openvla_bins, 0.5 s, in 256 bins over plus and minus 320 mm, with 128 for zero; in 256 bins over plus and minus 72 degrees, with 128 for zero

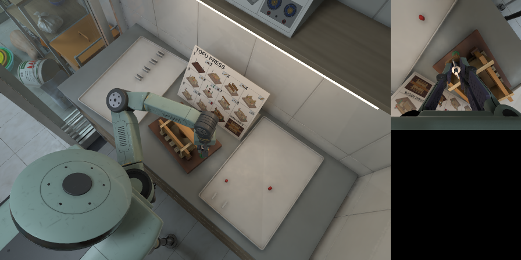R 35 75 1113, -1 39 92, -100 0 -1, 16. Base. Camera 1212, 1 -39 -92

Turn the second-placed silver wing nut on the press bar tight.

128 128 128 128 142 163 21 128 128 128
